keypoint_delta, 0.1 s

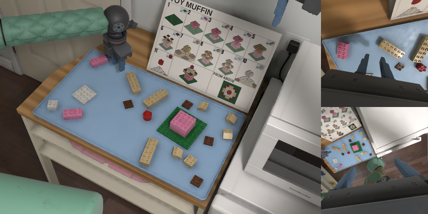R 315 498 579, 0 100 0, 79 0 -62, 110. L -103 1002 952, 1 100 -1, 62 -1 -78, 32. Camera 1079, 4 79 61, 100 -5 0

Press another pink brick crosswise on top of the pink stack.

R500500500 L457503537497502501501500504
